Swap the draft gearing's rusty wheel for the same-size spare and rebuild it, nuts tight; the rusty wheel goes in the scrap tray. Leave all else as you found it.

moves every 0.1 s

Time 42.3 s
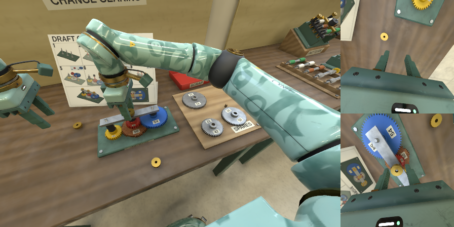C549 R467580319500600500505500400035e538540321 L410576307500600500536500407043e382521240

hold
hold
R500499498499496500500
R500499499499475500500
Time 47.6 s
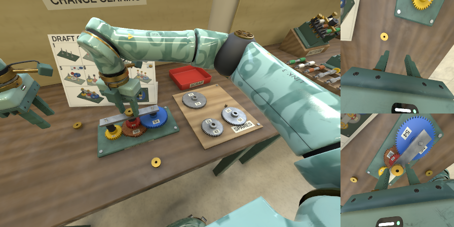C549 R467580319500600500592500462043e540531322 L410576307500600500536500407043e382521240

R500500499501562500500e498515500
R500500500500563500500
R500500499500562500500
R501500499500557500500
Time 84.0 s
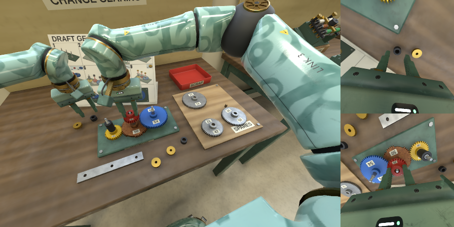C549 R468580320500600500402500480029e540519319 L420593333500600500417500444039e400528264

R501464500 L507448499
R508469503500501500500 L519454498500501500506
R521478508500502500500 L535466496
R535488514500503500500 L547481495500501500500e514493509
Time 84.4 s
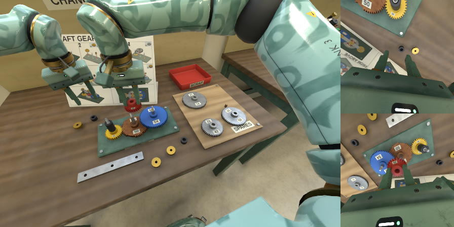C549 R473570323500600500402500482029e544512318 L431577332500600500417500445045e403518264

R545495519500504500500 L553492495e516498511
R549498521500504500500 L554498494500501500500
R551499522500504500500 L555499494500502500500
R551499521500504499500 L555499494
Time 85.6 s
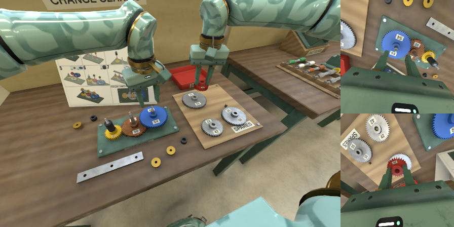C549 R535569350500600500400500499029e596514313 L487576326500600500414500449045e432517277

R550498522500505500500
R549502521500505499500
R547509520500505499500
R537523516501505499500
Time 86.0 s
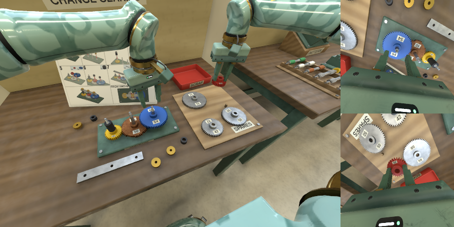C549 R555572359499600500400499506029e606517308 L487575326500600500414500449045e433517277

R523539509501505499500
R509547503500504499500
R502545501500503500500
R500537499500503500500
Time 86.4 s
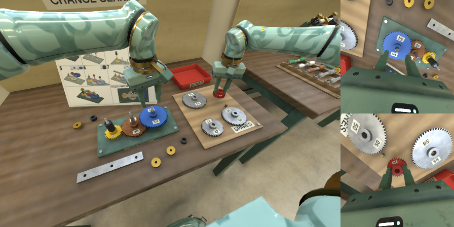C549 R559591361500600500401500512029e608525309 L487575326500600500414500449045e433517277

R500529499
R499520499501501500500
R499514499
R500507499
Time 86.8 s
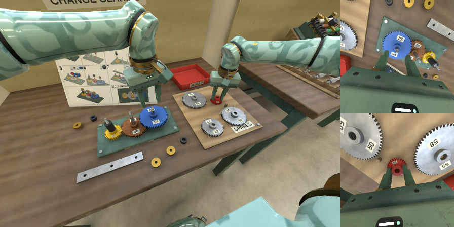C549 R559599361500600500401500513029e608529310 L487575326500600500414500449045e433517277

R500502499
hold
hold
L500507500
L500515500
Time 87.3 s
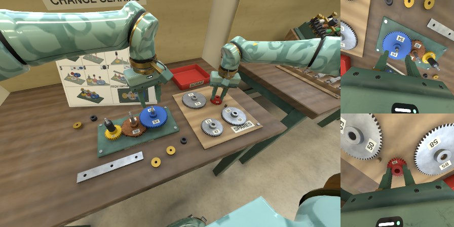C549 R559599361500600501401500513029e608530310 L487577326500600500414500448045e433517278

L500523500
L501527500500500501500
L500526500
L500522500
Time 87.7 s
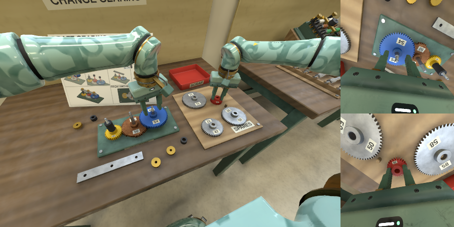C549 R559599361500600501401500513029e608530310 L487587326499600500414499448045e433523279

L500516500
L501510499
L500504499
L500501500
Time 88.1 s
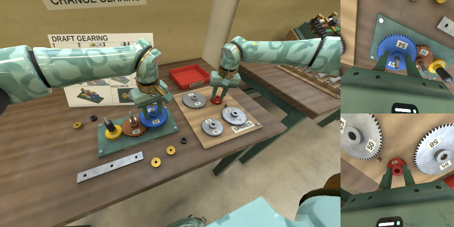C549 R559599361500600501401500513029e608530310 L487592326500600500414500449045e433526279

L500500500
hold
R500503499499500500516 L500499500500500500472
L500499500
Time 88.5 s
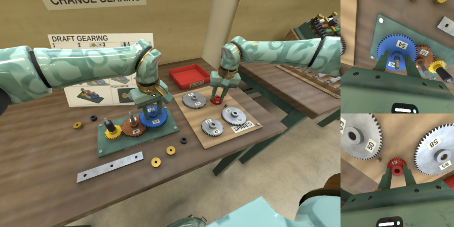C549 R559600361500600500401500513045e608530310 L487592326500600500414500448031e433526280

hold
hold
R501499500 L500498499
R501490500 L500490499
R500478500500499500500 L500479499
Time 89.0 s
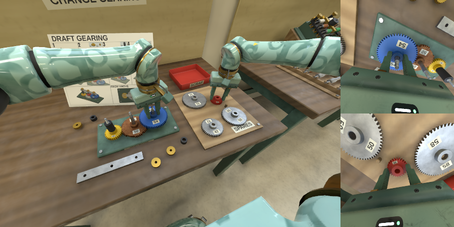C549 R559598361500600500401500513045e608529309 L487591326500600499414499449029e433525279

R499462498 L500468499
R497452497500498500500 L500461499
R486452493500497500500e494476499 L500460499
R472458488500496500500 L497462498e499483495
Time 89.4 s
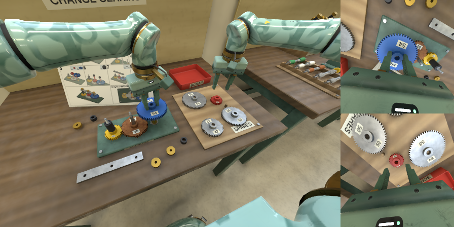C549 R556582360500600500401500510045e607522308 L487578326499600500414499448029e433518277

R460474482500495500500 L485472493e484488492
R453490478500495500500 L471483489e470491489
R448497477500495500500 L458490485e459492484
R448498476500495500500 L452494480e454495480
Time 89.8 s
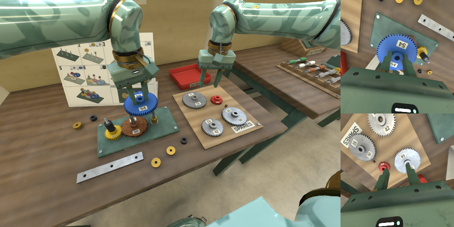C549 R538574351500600500400500503045e599517312 L477570322500600500414500449029e423513273

R448498476500495500500 L449497479e452496475
R448499476500495500500 L448498480500500500500e455497473
R449500477500495501500 L448498480e458498471
R449500477500495501500 L448497480e461499469
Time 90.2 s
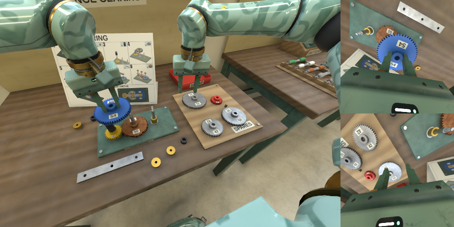C549 R517575342501600500400501496045e585515318 L456570314500600500414500449029e404513262

R448499476500495501500 L449497479e463499466
R448499476500496501500 L449497479e467500466
R449499477500496501500 L448497479e470501465
R450499477500495500500 L449499480e472502464
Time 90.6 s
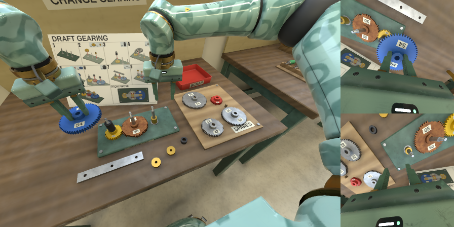C549 R495574332500600500401500490045e566514321 L434570306500600500414500449029e390513248

R450499477500495500500 L454509481e476507467
R452499477500495501500 L460521484e480513473
R458500481500496501500 L474536490e486520486
R466499485500497501500 L490545495e492523497
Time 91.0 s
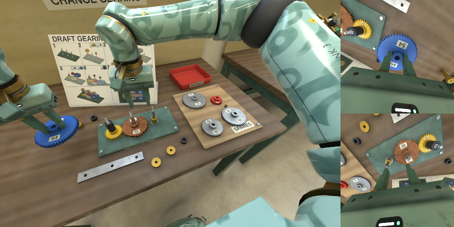C549 R475575323501600500402501483045e547515320 L418580300500600500414500449029e381519237

R477500489500498501500 L499547498e496524504
R486499493 L501540499e498519504
R494499496 L501531498
L501522499
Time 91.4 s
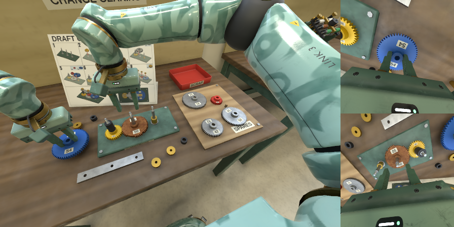C549 R467575320500600500402500481045e540515318 L417598299500600500414500449029e380528239

R501499500500499500500 L501515500
L501509500
R501499499 L501503499
hold
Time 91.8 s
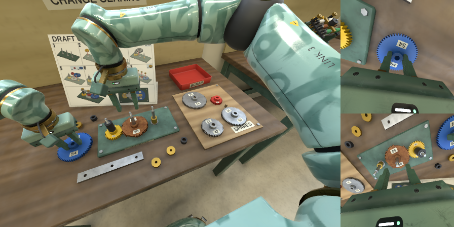C549 R467575320500600500402500480045e540515318 L417603300500600500414500448029e380530240

hold
hold
R500509499
R500520499
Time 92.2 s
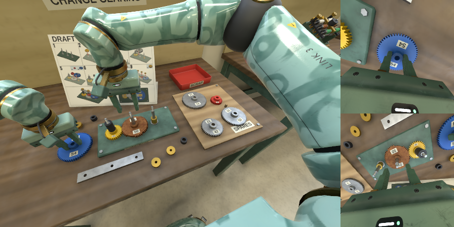C549 R467577320500600500402500480045e540516318 L417603300500600500414500448029e380530239

R501531498
R501536498
R501536498
R501531498
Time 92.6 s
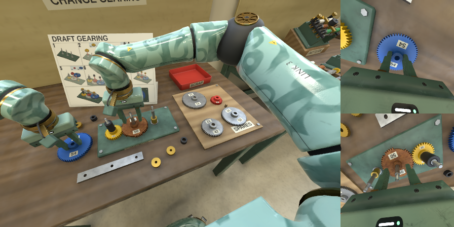C549 R467592319500600500402500480045e539524320 L417603300500600500414500448029e380530239

R501522499
R500514499
R500506499
hold
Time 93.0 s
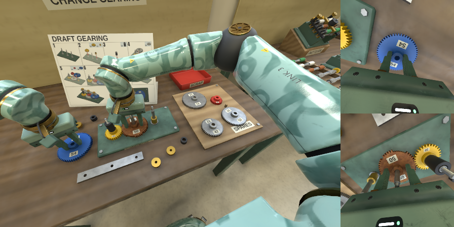C549 R467597319500600500402500480045e538528321 L417603300500600500414500448029e380530239

hold
R501499500501500500472 L500502499500500500516
hold
hold
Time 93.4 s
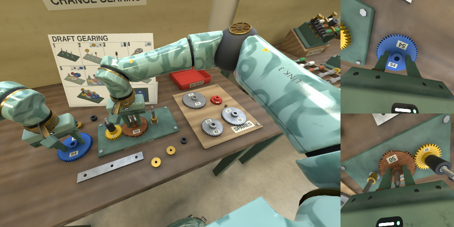C549 R468597319500600500402500480029e539528321 L417604300500600500414500448045e380531239

hold
R500494499500500500500 L500495500
R500485499 L500486500
R500474500 L501473499
R500466499 L501461499
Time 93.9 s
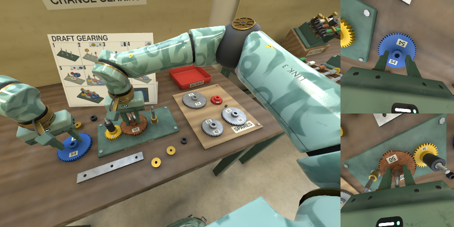C549 R468593319500600500402500480029e539525320 L417598299500600500414500449045e380528238

R500461499 L502454496
R500461499 L504450492
R501463500 L507456482
R502464501 L512467471
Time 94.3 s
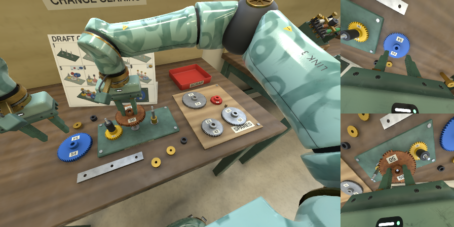C549 R468578319500600500402500480029e540516318 L419579296500600500414500448045e380519234

R509470506500502501500 L513480466
R522480515500504501500 L513489467
R535490524500505500500 L511495474
R542495530500507499500 L508498482
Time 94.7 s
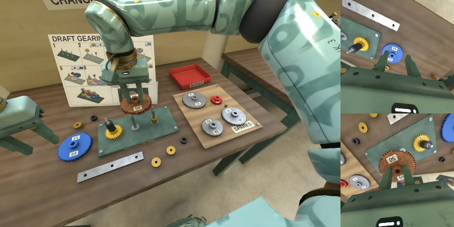C549 R476570326499600500401499485029e549512319 L424573283500600500414500448045e378517227

R543498530500507500500 L504499490
R544498531500507500500 L501499495
R544498531500507500500
R544497532500507499500
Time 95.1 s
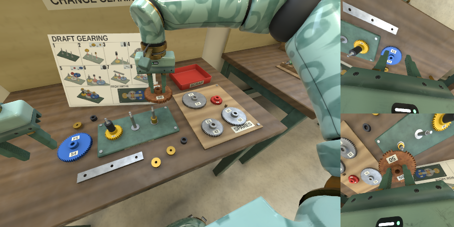C549 R494570339499600500400499495029e564512320 L424573281500600500414500448045e377517225

R543498532500507499500
R542498534501508500500
R540498535501508500500
R539497537500507500500
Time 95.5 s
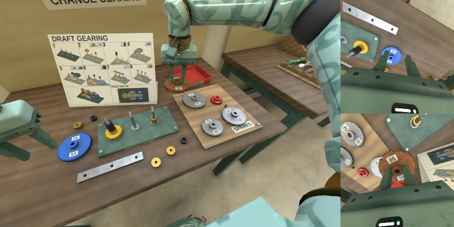C549 R511570353499600500400499506029e576513320 L424573281500600500414500448045e377517225

R536497538500507500500
R534497539501507500500
R530497536501506499500
R524497530500505499500
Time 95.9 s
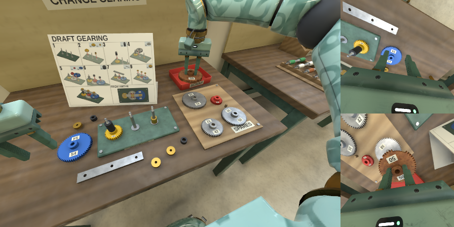C549 R525570370499600500401500515029e578515320 L424573281500600500414500448045e377517225

R517497522500504500500
R511497515501503500500
R506497508
hold
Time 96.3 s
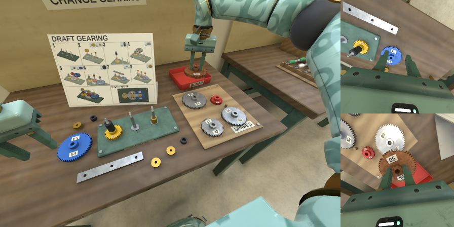C549 R531570377500600500402500520029e576516320 L424573281500600500414500448045e377517225

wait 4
R500496498
hold
R500496498
hold
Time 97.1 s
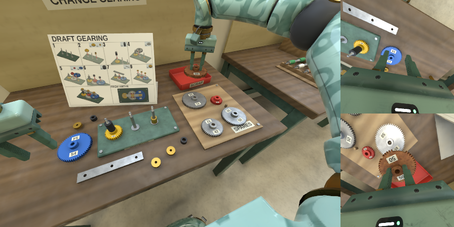C549 R531570377500600500402500519029e576516320 L424573281500600500414500448045e377517225

hold
hold
B502500500
B504499500
B507498500
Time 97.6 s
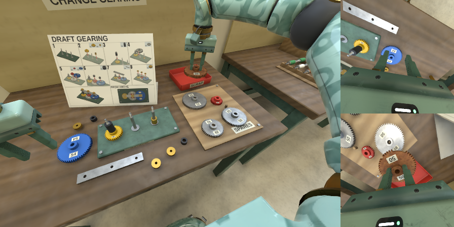C549 R531570377500600500402500519029e576516320 L424573281500600500414500448045e377517225

B510497501
B513496501
B515496501
B517495501
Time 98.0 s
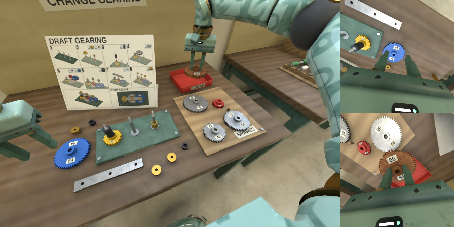C549 R531570377500600500402500520029e576516319 L424573281500600500414500448045e377517224

B519495501
B520494501
B520494501
B520494501
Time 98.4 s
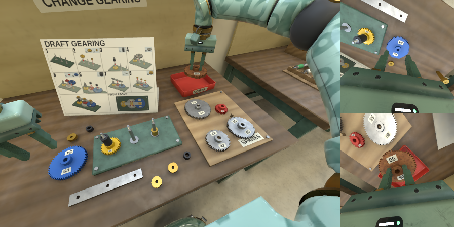C549 R531570377500600500402500519029e576516319 L424573281500600500414500448045e377517224

B520495501
B519495501
B517495501
B515496501
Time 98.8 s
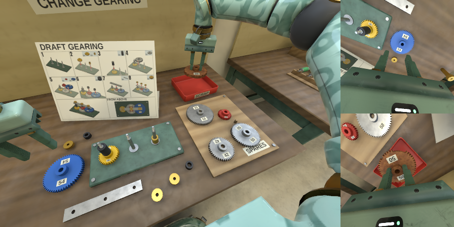C549 R531570377500600500402500519029e576516319 L424573281500600500414500448045e377517224

B513497501
B511497501
B508498501
B505499500
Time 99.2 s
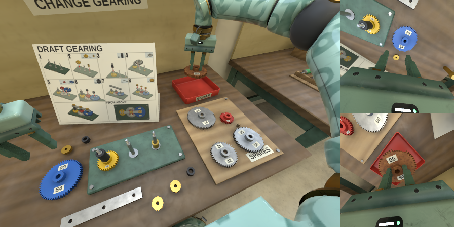C549 R531570377500600500402500519029e576516320 L424573281500600500414500448045e377517225

hold
hold
hold
hold
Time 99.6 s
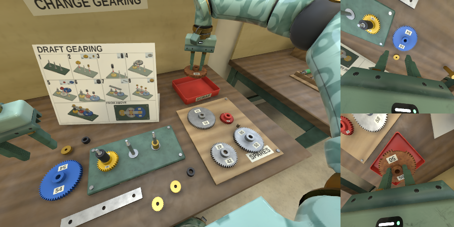C549 R531570377500600500402500519029e576516320 L424573281500600500414500448045e377517225

R502505502
R504515504
R504530504
R502541501
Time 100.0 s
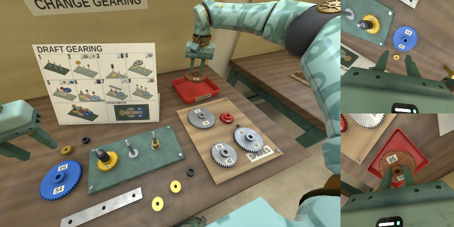C549 R532580379500600500402500520029e576520321 L424573281500600500414500448045e377517225

R500545498
R499542498
R500533498
R500524498
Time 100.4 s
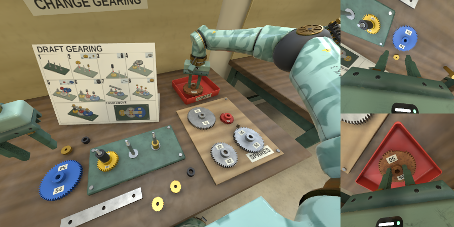C549 R532597379500600500402500520029e577529323 L424573281500600500414500448045e377517225

R500515498
R500509499
R500503499
hold
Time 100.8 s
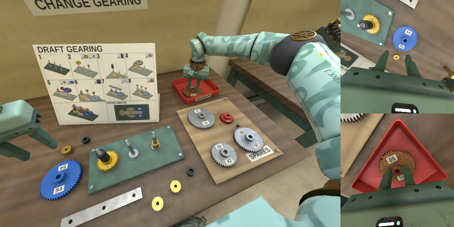C549 R531601379500600500402499520029e577532324 L424573281500600500414500448045e377517226

hold
R501502499500500500516
hold
hold
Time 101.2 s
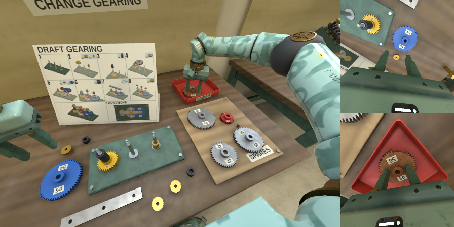C549 R532601379499600500402499520045e577532323 L424573281500600500414500448045e377517226

hold
R500498499
R500491499
R500482500
R500471500
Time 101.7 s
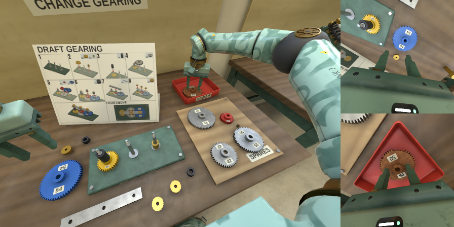C549 R532597379500600500402499520045e577530323 L424573281500600500414500448045e377517226

R500462500
R500457499
R500458499
R500465499
